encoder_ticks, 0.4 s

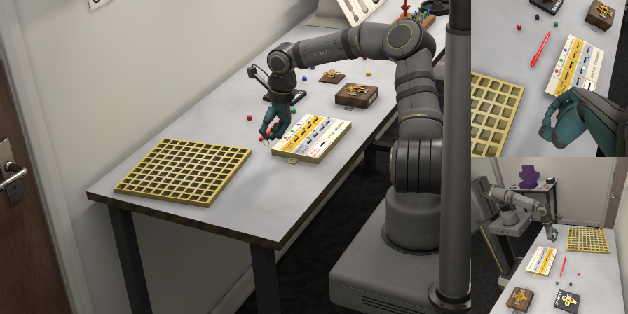R joints 73 50 66 90 135 -64 -67, 507 -176 923, 34 59 -73, -21 -71 -67, 0, tips 15 31 91, 17 44 92, 6 37 56. Torso joints 526. Base. Camera -373 1238 1844, 49 -71 -50, -85 -51 -11
2877,2617,2803,3077,3582,1325,1284,0,15,31,91,17,44,92,6,37,56,526,0,0,2048

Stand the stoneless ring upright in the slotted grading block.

2962,2555,2816,3192,3527,1447,1288,0,15,34,89,17,42,91,6,37,56,526,0,0,2048
